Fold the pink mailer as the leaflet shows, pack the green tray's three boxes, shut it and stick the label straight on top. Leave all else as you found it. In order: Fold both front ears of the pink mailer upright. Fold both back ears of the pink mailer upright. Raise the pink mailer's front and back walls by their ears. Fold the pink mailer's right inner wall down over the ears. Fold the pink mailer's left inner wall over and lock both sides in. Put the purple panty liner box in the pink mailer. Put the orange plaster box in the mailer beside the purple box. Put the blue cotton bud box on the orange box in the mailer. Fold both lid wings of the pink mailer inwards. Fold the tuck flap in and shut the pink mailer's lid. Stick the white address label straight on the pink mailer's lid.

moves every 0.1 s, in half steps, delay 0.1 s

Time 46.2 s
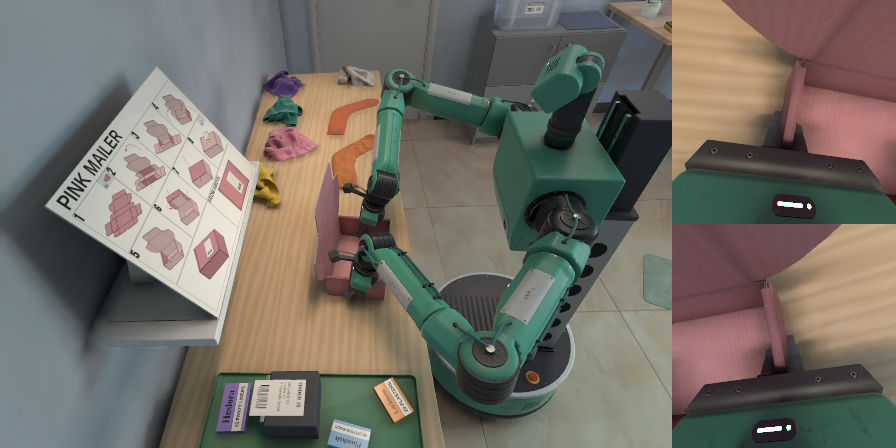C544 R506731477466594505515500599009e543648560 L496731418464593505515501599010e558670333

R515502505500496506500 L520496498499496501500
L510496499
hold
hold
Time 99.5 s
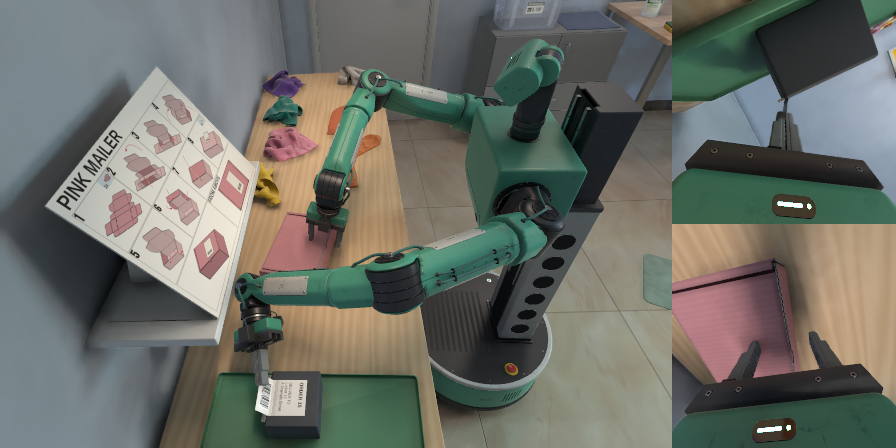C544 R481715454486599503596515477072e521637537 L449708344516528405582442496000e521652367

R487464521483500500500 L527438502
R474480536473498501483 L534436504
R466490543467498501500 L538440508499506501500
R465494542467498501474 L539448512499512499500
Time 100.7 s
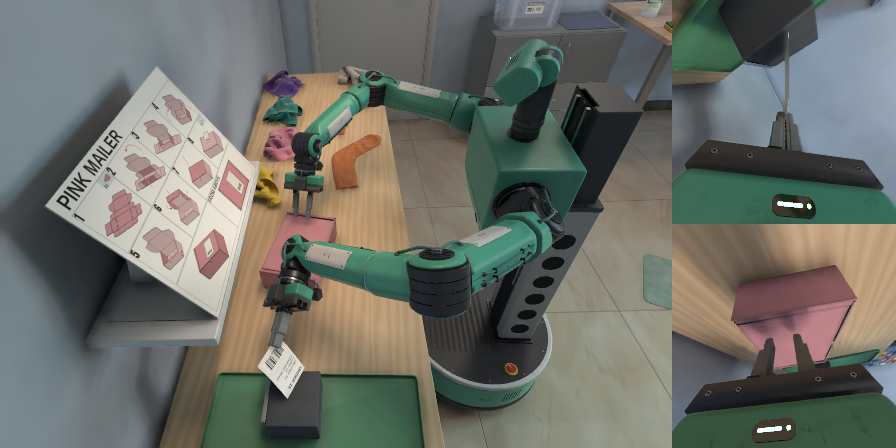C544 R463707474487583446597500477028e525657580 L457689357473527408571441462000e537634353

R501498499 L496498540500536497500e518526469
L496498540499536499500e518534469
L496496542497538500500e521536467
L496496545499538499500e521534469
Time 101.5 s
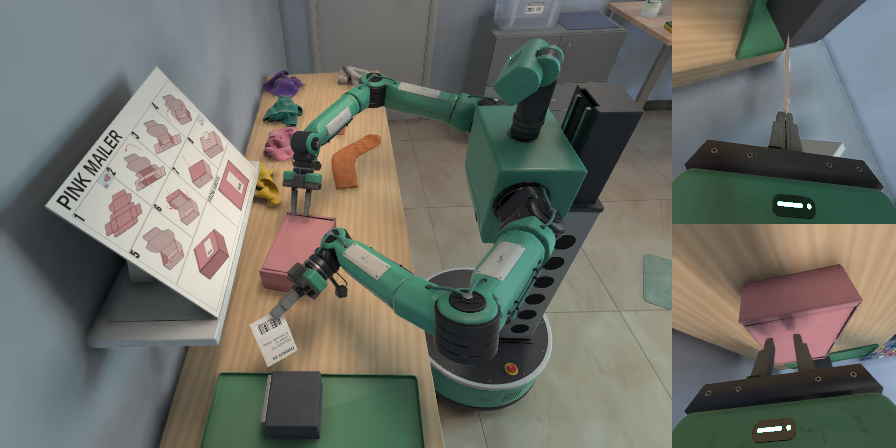C544 R462707475487581444597500477028e526658582 L455689375428527436538438431000e547646339

L499496548499538501500
L499496548497538500500
L500496547497538500500
L500496547497538500500
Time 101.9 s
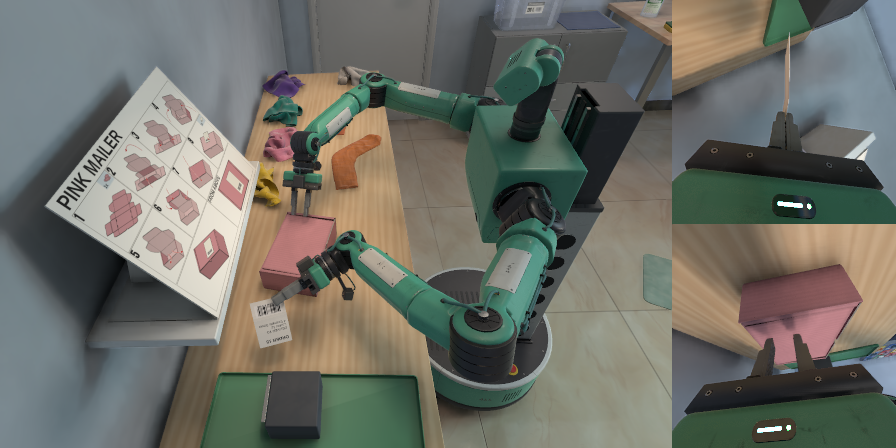C544 R462707475487581444597500477028e526658582 L454688384414526455520437425000e553649334

L500498547497538500500
L502496548500538500500
L502496548500538500500
L503496550497538500500
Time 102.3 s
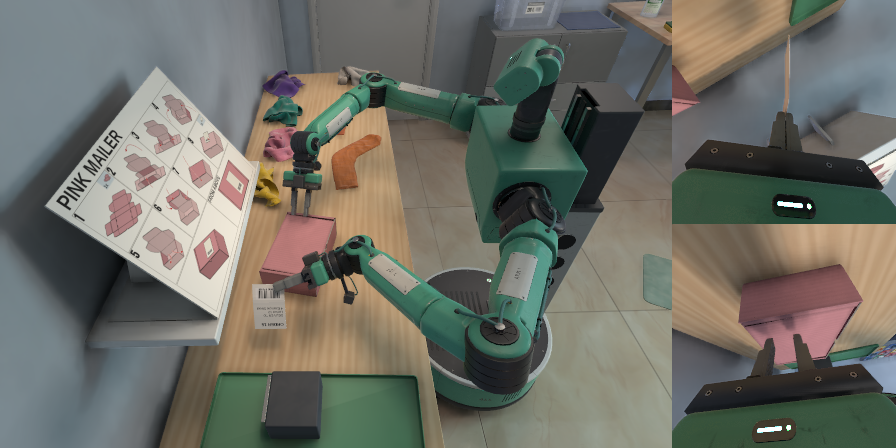C544 R462707475487581444597500477028e526658582 L454688395405526484495436423000e559651330

L503496550496538501500e514500492
L504496548499538501500e511490497
L504496548499538501500
L506496547499538501500
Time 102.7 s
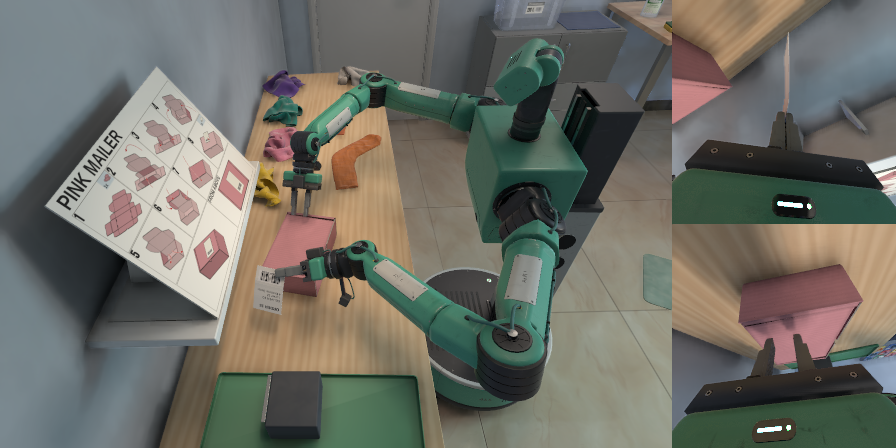C544 R462707475487581444597500477028e526658582 L454688406404526511474435429000e563651328

L506496547499538501500
L507496548499538501500
L507496548499538501500
L509496547499538501500
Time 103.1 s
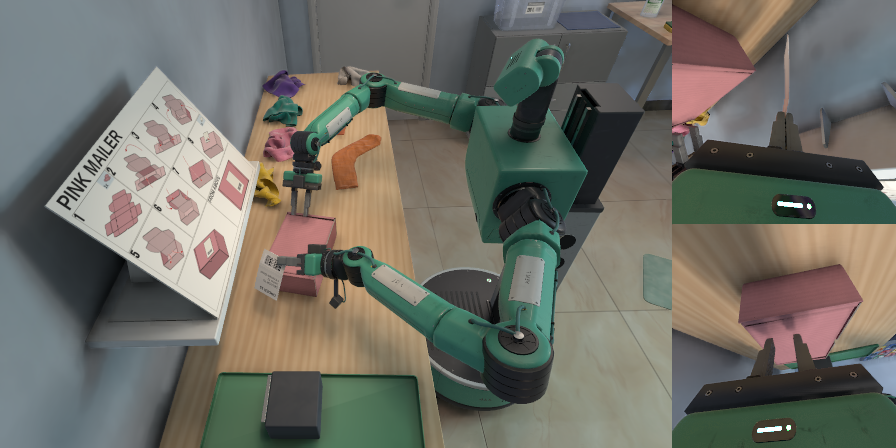C544 R462707475487581444597500477028e526658582 L455688416411525537456434439000e564652327

L509496547499538501500
L510496548497538503500
L510496548497538503500
L510496546499538501500
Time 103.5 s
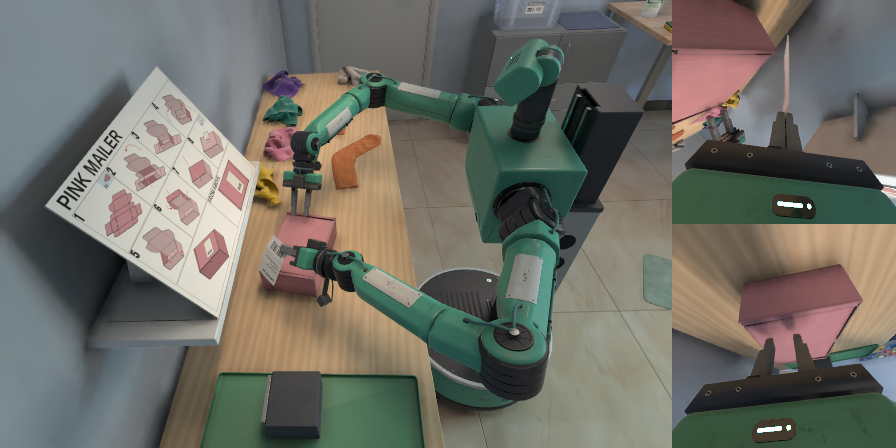C544 R462707475487581444597500477028e526658582 L457688426425525561441432455000e562651328

L512496544499538501500
L511496547500538503500
L512496544500538503500
L512496544500538503500
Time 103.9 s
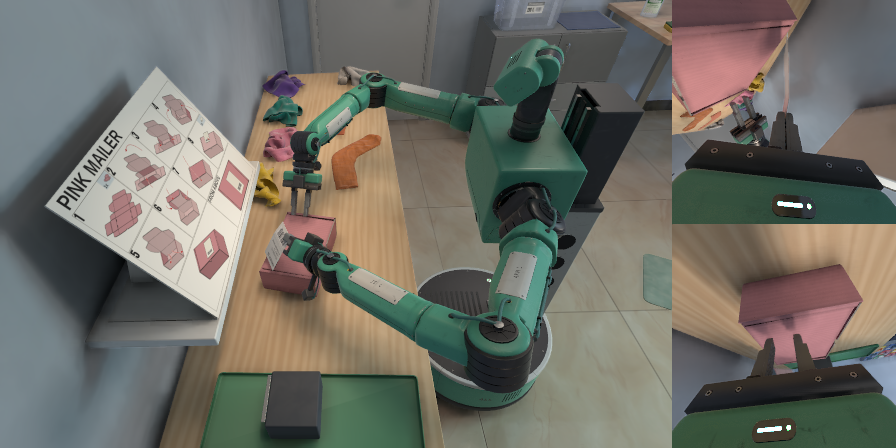C544 R462707475487581444597500477028e526658582 L459688436445525579432431474000e557651331

L512494544500538503500
L514496544499538501500
L513496543499536501500
L513496543500536503500e448500541
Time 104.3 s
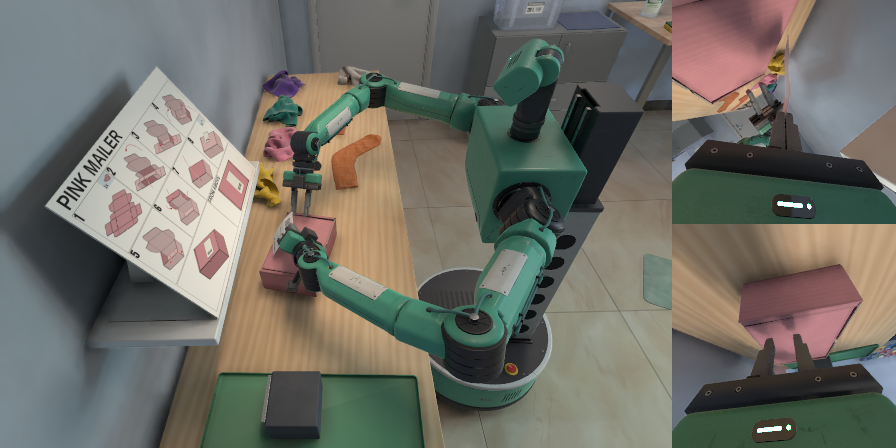C544 R462707475487581444597500477028e526658582 L461687445469525592428430495000e549652336

L513498540500538503500e448498544
L513496537500536503500e451500544
L509498524501522501500e468500530
Le487502512
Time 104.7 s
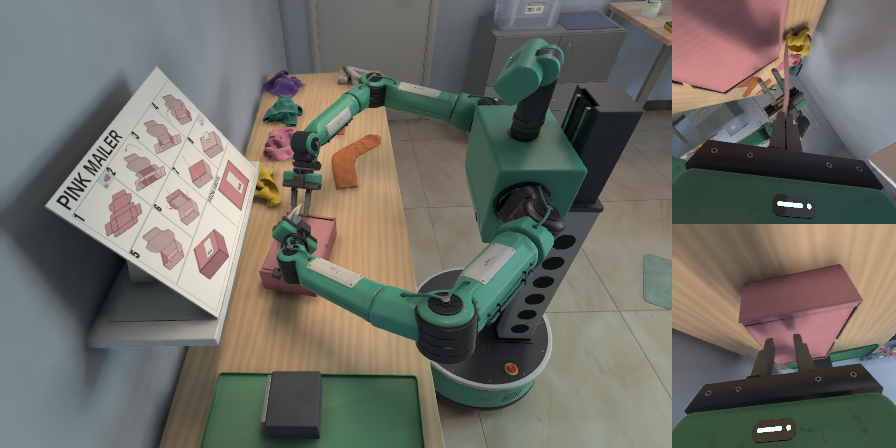C544 R462707475486581444597500477028e526658582 L463687453495524597431429514000e539651344

hold
L503496500
hold
hold
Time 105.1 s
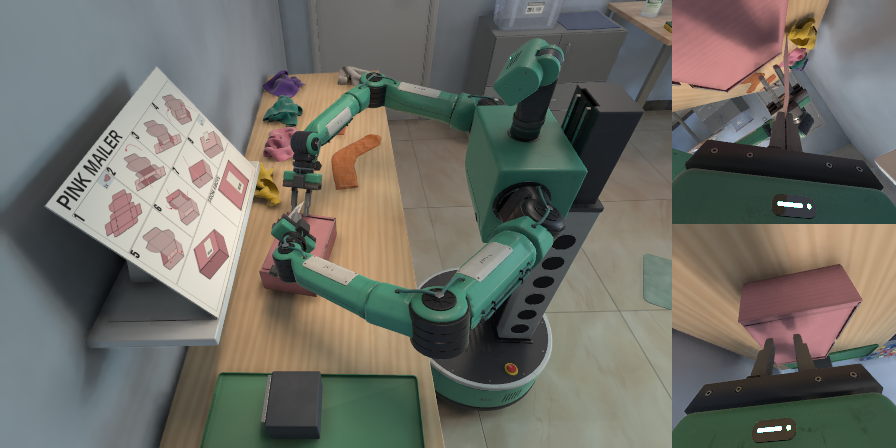C544 R462707475486581444597500477028e526658582 L464687454498524597431429516000e538651346

hold
L501498504
hold
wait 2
L507514502
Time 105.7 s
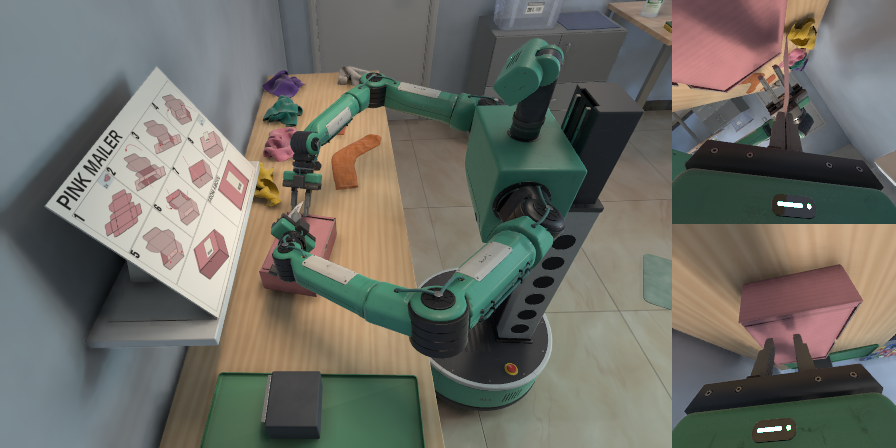C544 R462707475487581444597500477028e526658582 L463687454498524597431429516000e537651346

L513530502497498500500
L520536501497498497500
L524532499497500494500
L526532498497500491500
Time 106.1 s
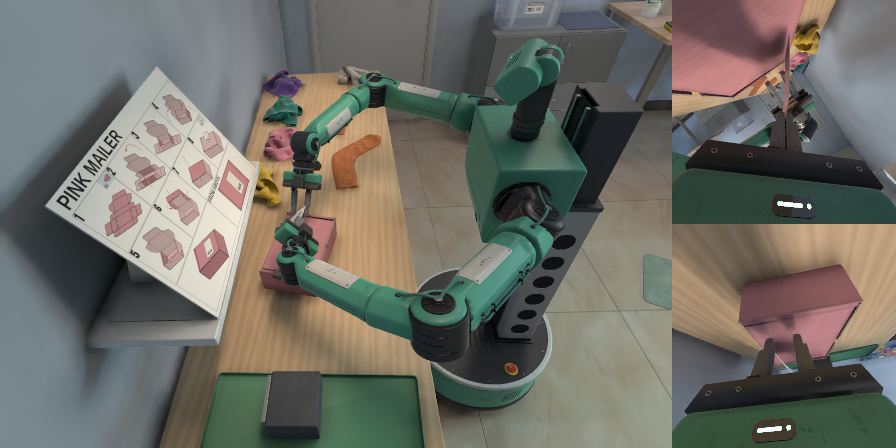C544 R462707475487581444597500477028e526658582 L465692454497525597431429516000e538654345

L524532496499500490500
L521532496497500489500
R501498499 L517530498496500487500e496502504
R498502477 L511526500497500489500e491500508
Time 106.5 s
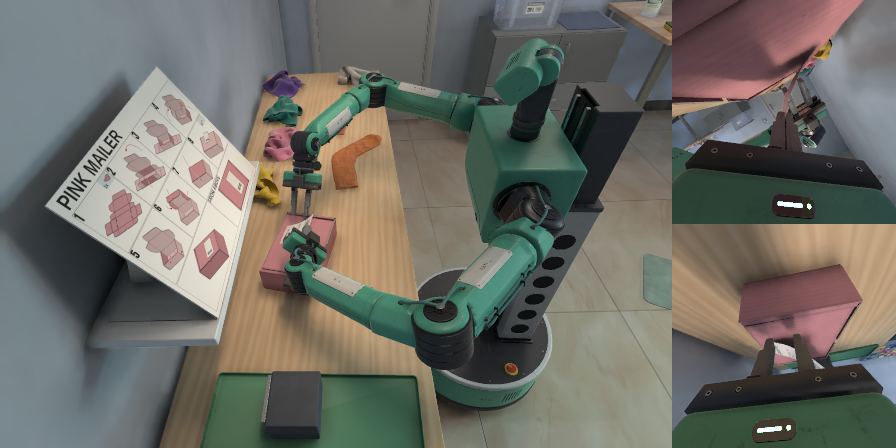C544 R462707475487581444597500477028e526658582 L470700453499526596426435517000e539656343

R494506456 L507522502499500493500
R494510445 L504520499497500494500
R493510449 L504518499497500494500
R497504470500500500500 L503510500
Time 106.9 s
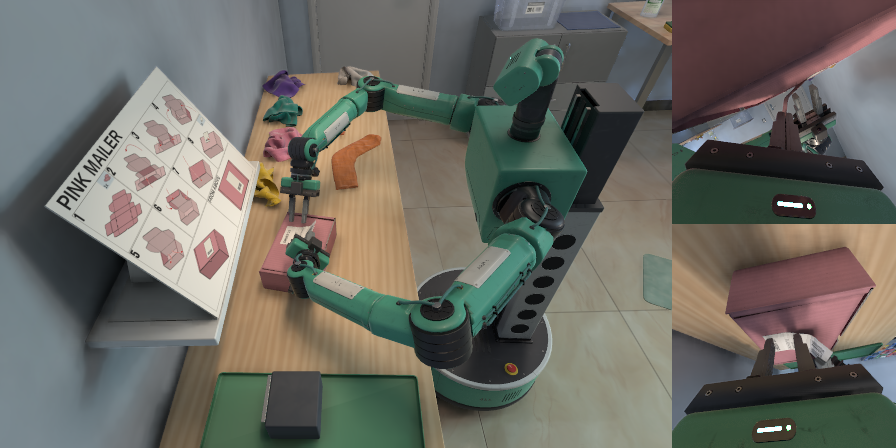C544 R460708467487581444597500477028e523659574 L472705453501528596421441518000e538656344

R500500492
L503498503
hold
hold
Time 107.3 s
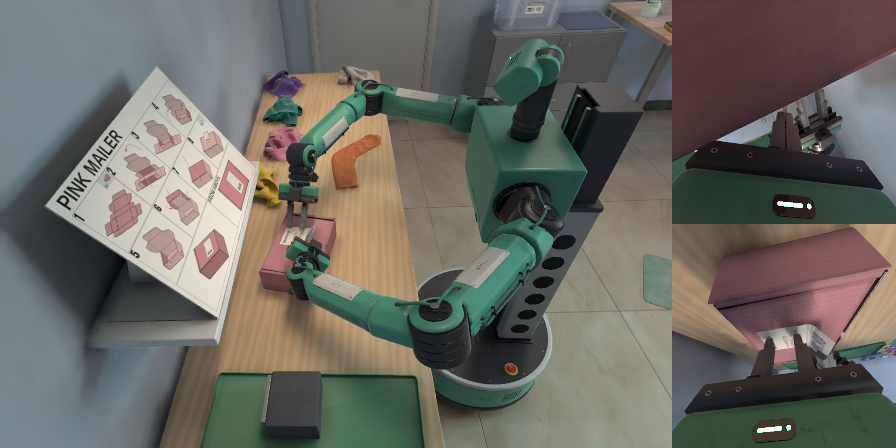C544 R460709463487582444597500477028e521659571 L472707453501528596420442518000e538657344

R503508500
R504516502
R504520502e497506494
R503520503
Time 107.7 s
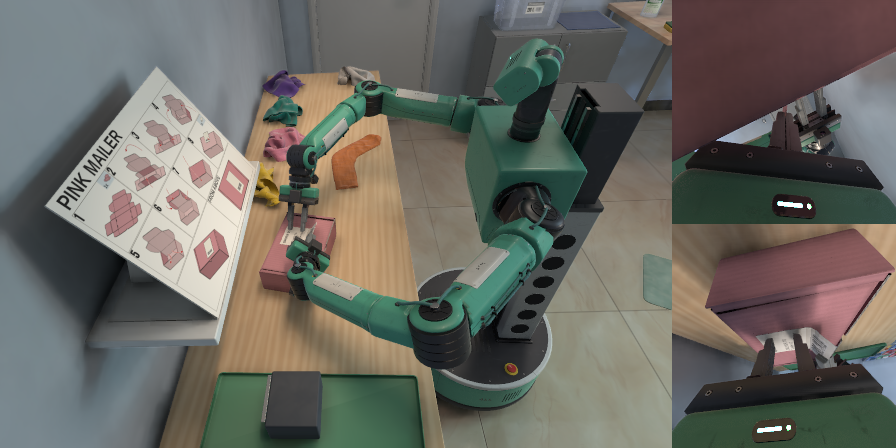C544 R460711463487582444597500477028e521660571 L472707453501528596420442518000e538657344

R503522503
hold
L497490503
L494488503503502500513
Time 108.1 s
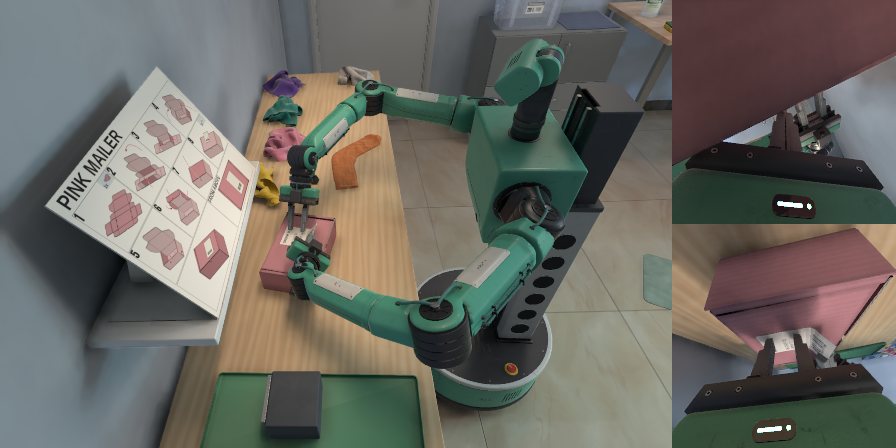C544 R460711463486581442597500477028e522660571 L472708453501529596420442519000e538657344

L493488504
L493486501503500500523
L498492486
L498490469
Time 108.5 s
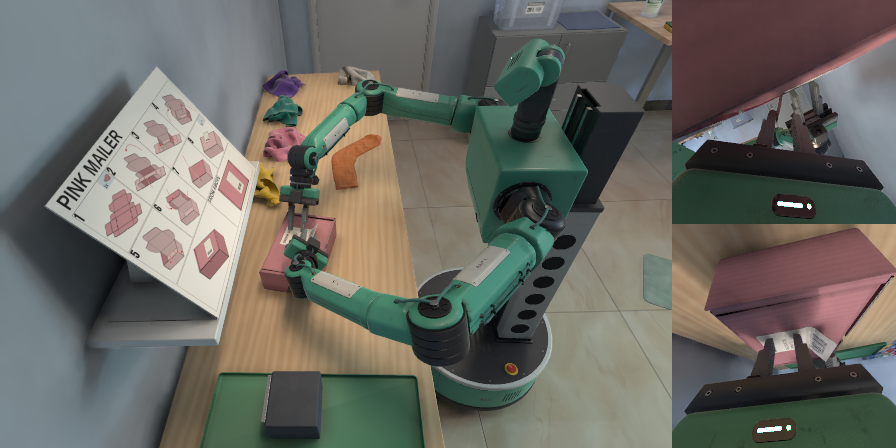C544 R460711463486581443597501477028e522660571 L471706453502529596420443519026e537657345

L500488462e513496488
R504516502 L500486462e516490488
R513496499 L498488466
R526476498 L501488466
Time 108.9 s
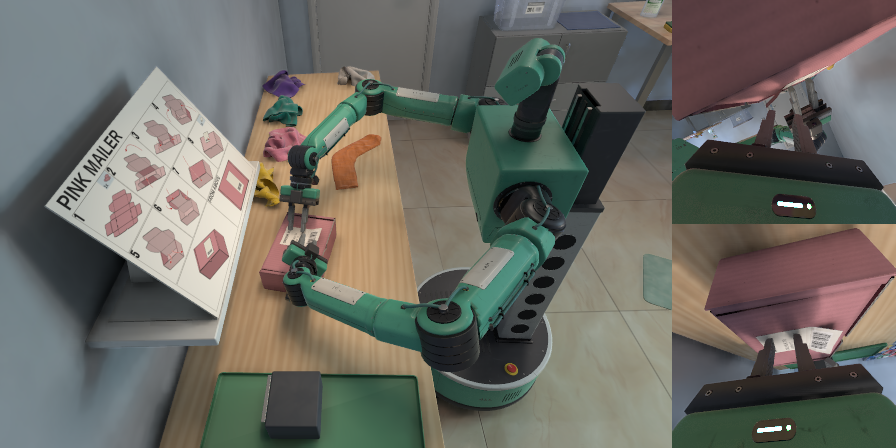C544 R460711463485581443597501477028e522660571 L470703445502528596420443518026e541655342

R544472491 L501482449
R554484490 L500476431499500501509
R540510493 L495474416e526494481
R517524498 L488476412500502500529e523500484
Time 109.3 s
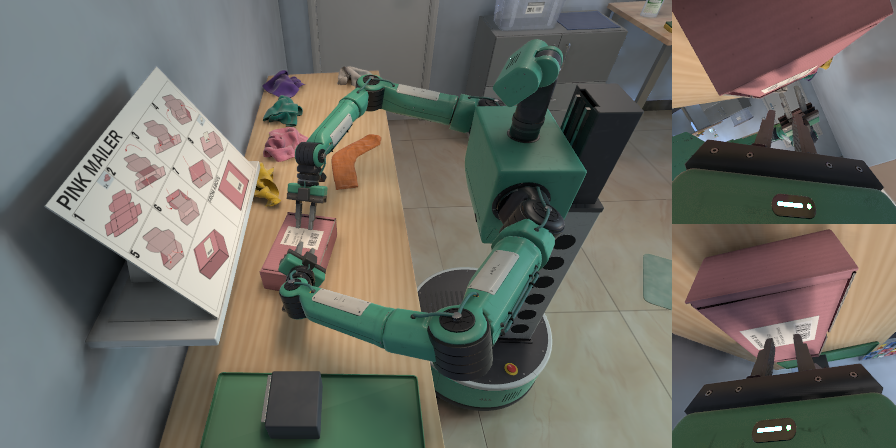C544 R466708461487581444597500477028e523656573 L470701436501528596420443518026e547655337

R504528502 L487476413
R501522501 L488476412500500500540
R503518503 L490474411500500500540
L488478418500500500522e507498496
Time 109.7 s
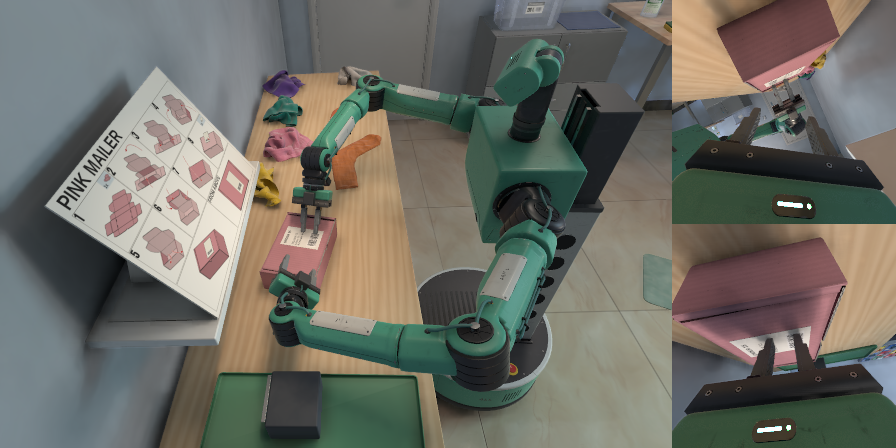C544 R470711461486581443597501477028e523657574 L467695414502529596420443519078e552656333

L491488453
L496494487
hold
hold
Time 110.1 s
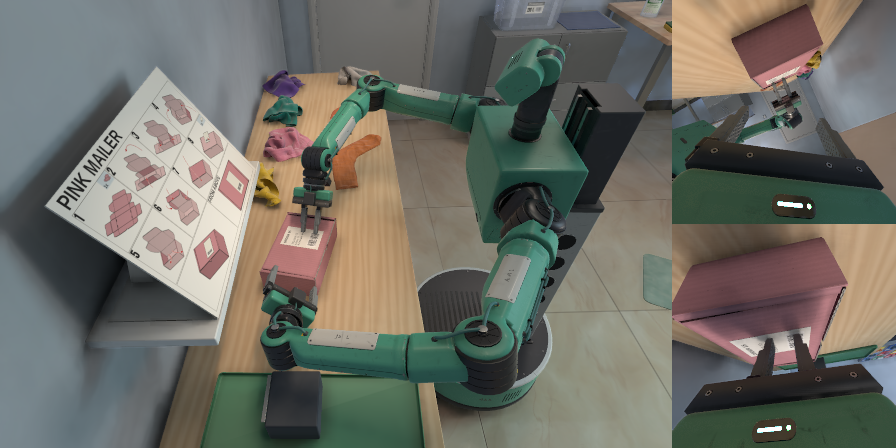C544 R470712461485581443597501477028e523657574 L465692403502529596420443519100e553655332

R508480512502500496503
R516442523502500496524
R527418537
R540426553500498500524
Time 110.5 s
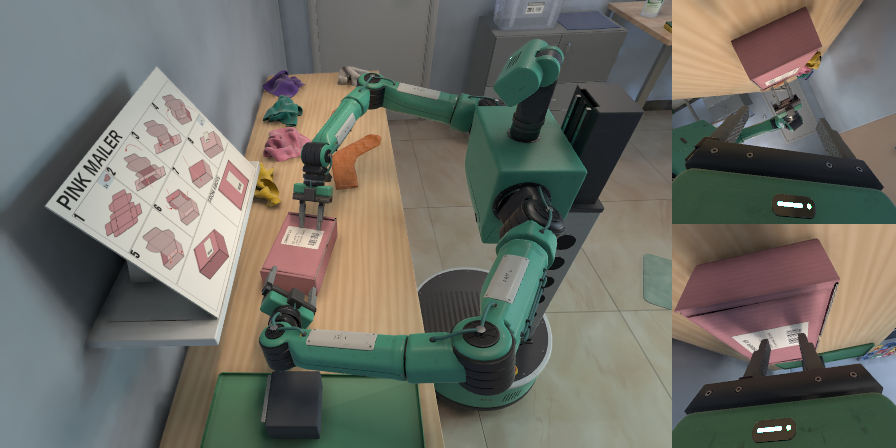C544 R471706463487581443597500477052e524655576 L464693403502529596420443519100e553656332

R545434562
R545440562500500500527
R545442562e540470556
R544446558
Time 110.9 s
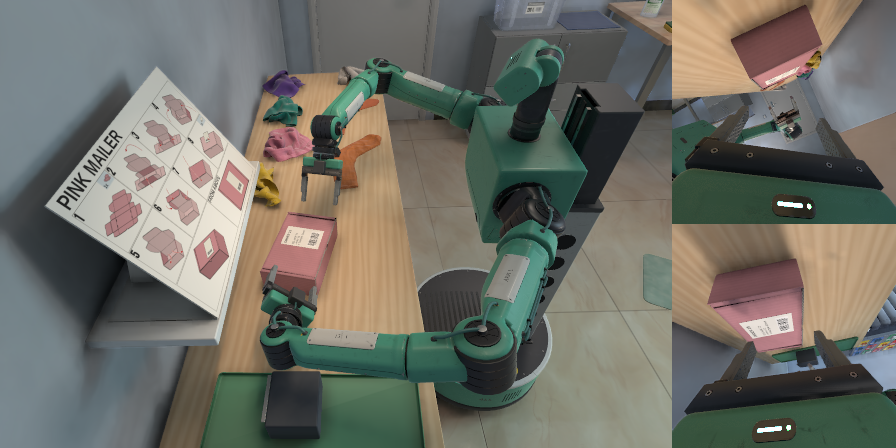C544 R479692475486581443597500477097e531648589 L465692403502529596420443519100e554655332

R529466536
R511488514
hold
hold
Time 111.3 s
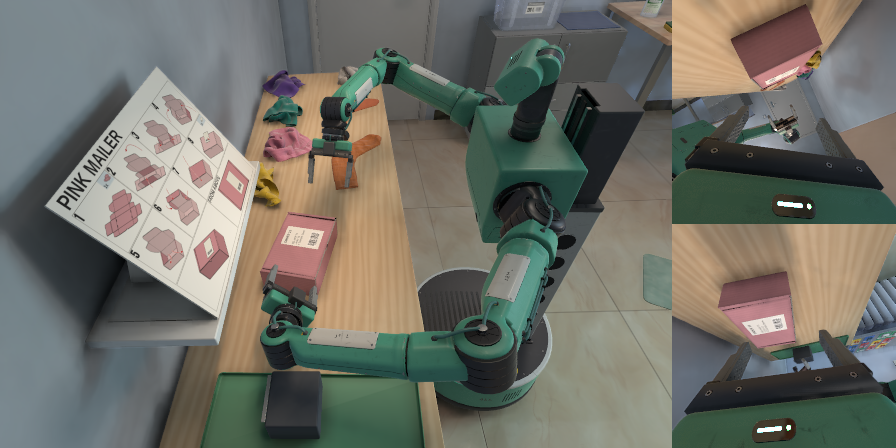C544 R485685483486581443597500477101e537644597 L465692403502529596420443519100e554655332

hold
hold
hold
hold
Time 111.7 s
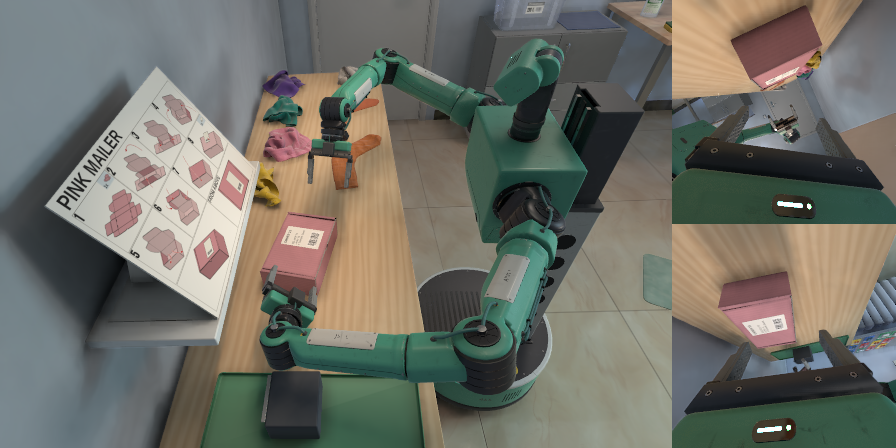C544 R485685483487581443597500477101e537644597 L465692403502529596420443519100e554655332

hold
hold
hold
hold
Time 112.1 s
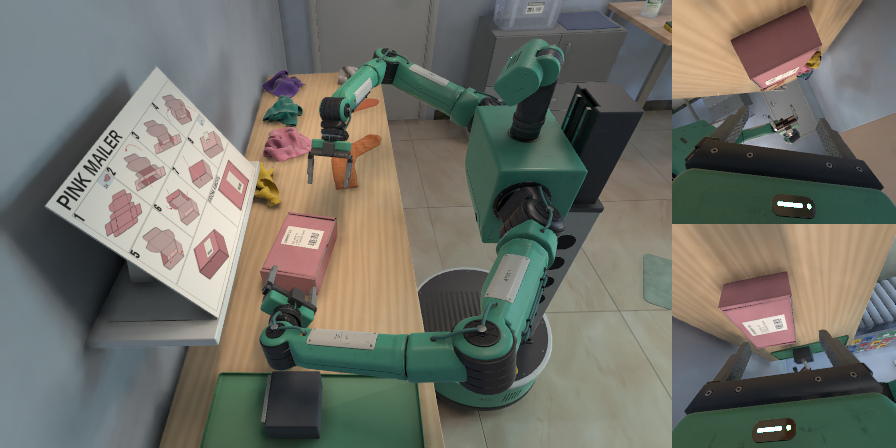C544 R485685483487581443597500477101e537644597 L465692403502529596420443519100e554655332

hold
hold
hold
hold
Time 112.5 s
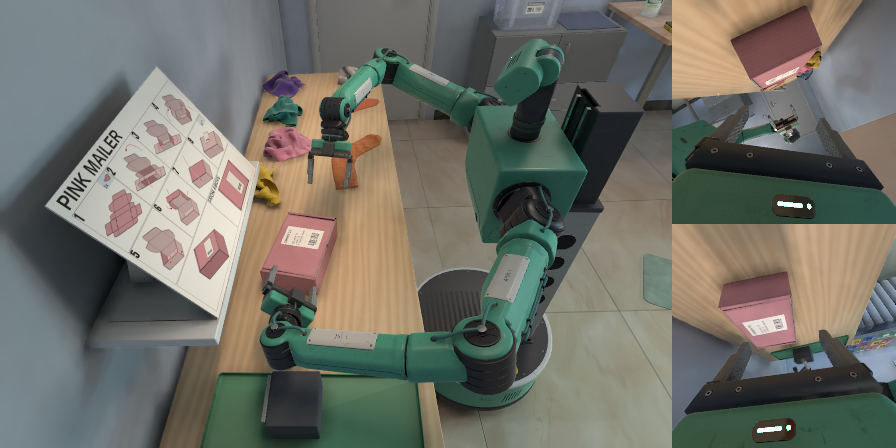C544 R485685483487581443597500477101e537644597 L465692403502529596420443519100e554655332

done
